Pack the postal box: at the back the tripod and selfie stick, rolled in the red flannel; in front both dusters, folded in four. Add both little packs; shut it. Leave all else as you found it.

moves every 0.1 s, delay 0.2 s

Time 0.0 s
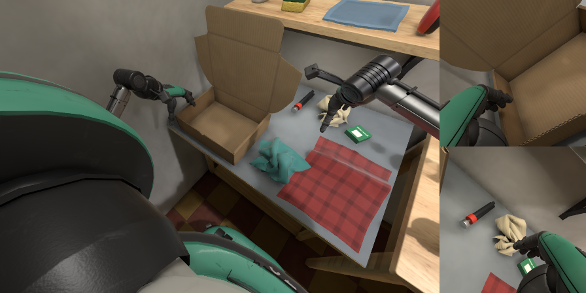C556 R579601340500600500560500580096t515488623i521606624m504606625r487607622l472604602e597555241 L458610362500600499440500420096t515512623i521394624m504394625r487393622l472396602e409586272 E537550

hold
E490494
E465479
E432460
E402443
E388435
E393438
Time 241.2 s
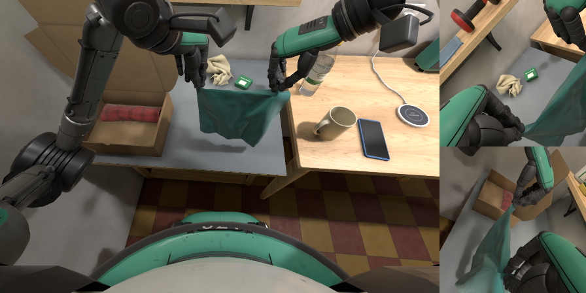C563 R535568321500600500406500535000t516542622i520555626m505540622r487547621l472549609e619545264 L490568324500600500465500406000t513457625i523452625m505449626r487453622l472451610e423577279 E500555

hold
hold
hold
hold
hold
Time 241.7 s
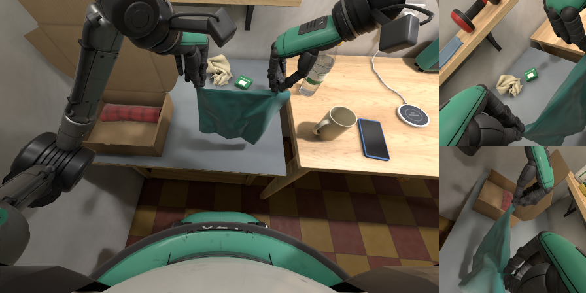C563 R535568321500600500406500535000t516542622i520555626m505540622r487547621l472549609e619545264 L490568324500600500465500406000t513457625i523452625m505449626r487453622l472451610e423577279 E500555

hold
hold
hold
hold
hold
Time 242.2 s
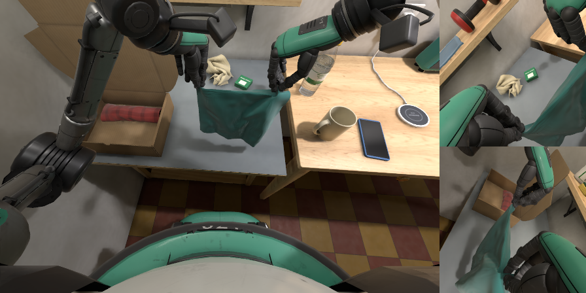C563 R535568321500600500406500535000t516542622i520555626m505540622r487547621l472549609e619545264 L490568324500600500465500406000t513457625i523452625m505449626r487453622l472451610e423577279 E500555

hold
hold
R500500499500507500500 L499501499e495498499
R499501498500513500500 L499502497500501500500e492496499
R499502496500516500500 L499502496e490496499
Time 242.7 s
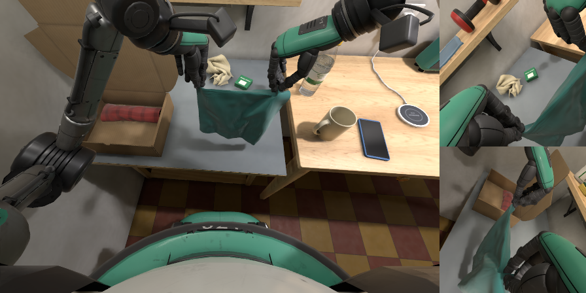C563 R535568321500600500406500535000t516542622i520555626m505540622r487547621l472549609e619545264 L490568324500600500465500406000t513457625i523452625m505449626r487453622l472451610e423577279 E500555

R500503496500516500500 L499502496500501500500e491496500
R500503497500516500500 L499502497500502500500e490495499
R500502498500516500500 L499502497e491495499
R500501498500516500500 L499502496e491495499
R499502497501515500500 L499502496500501499500e491496499
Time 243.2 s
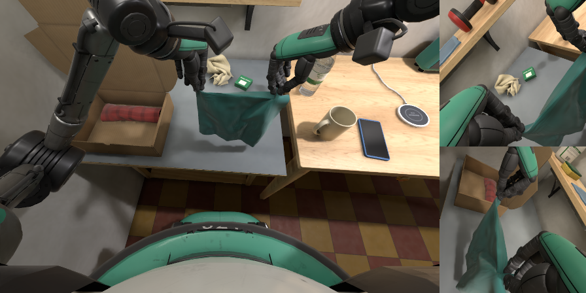C563 R535569320500600500419500559000t516542622i520555626m505540622r487547621l472549609e622544260 L490569323500600500463500407000t513457625i523452625m505449626r487453622l472451610e418575279 E500555

R499502497501515500500 L499502497e493497498
R500503497500516500500 L499502497500502500500
R500502497500516500500 L499502497
R500502497500516500500 L499502496500501500500
R500502497500516499500 L499502496500501500500
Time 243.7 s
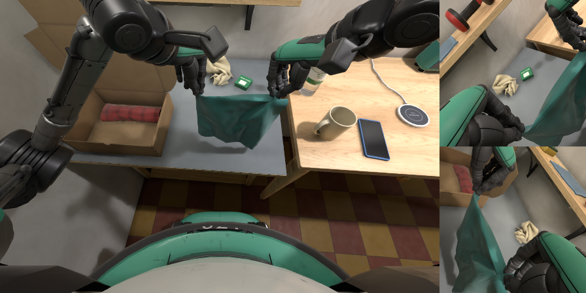C563 R535570318500600500440500580000t516542621i520555626m505540622r487547621l472549609e622543259 L489571321501600500461500408000t513457625i523452625m505449626r487453622l472451610e414573278 E500555

R499502497500515499500 L499502497
R500501499500509500500 L500501498500501500500
R500500500500503500500
L500500500
hold
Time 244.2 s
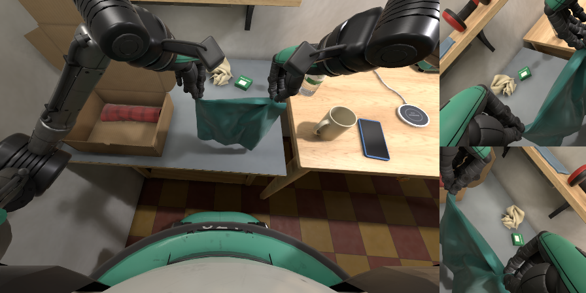C563 R535571317500600500462500593000t516543621i520555626m505540622r487547621l472549609e621545262 L489572319501600500459500409000t513457625i523452625m505449626r487453622l472451610e413574277 E500555

hold
hold
hold
hold
hold
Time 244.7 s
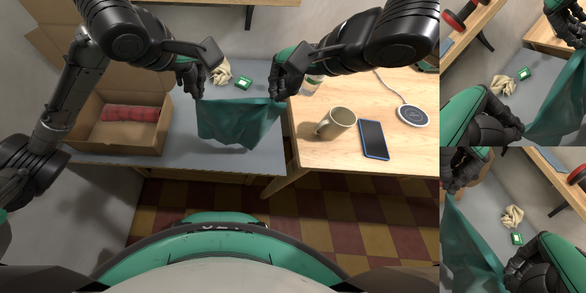C563 R535571317500600500463500593000t516543621i520555626m505540622r487547621l472549609e620545262 L489572319501600500459500409000t513457625i523452625m505449626r487453622l472451610e413574277 E500555

hold
hold
R510500495500499500500 L510500496
R520500491499497500500 L520500493500501500500
R523501490499496500500 L524500493
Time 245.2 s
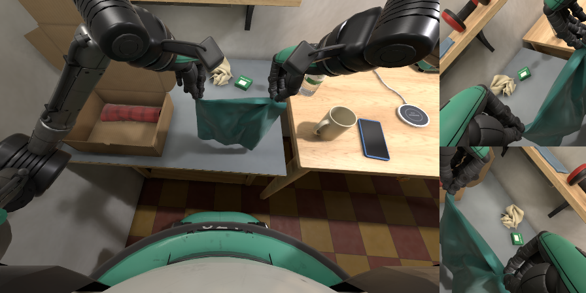C563 R535571317500600500462500593000t516543621i520555626m505540622r487547621l472549609e621545262 L489572319501600500459500409000t513457625i523452625m505449626r487453622l472451610e413574277 E500555

R520501492500496500500 L521501495500501501500
R516502495500497500500 L516502497500502501500
R513502497500497500500 L512502498
R509502498500497500500 L509502499
R505503499500497500500 L506503499499501500500
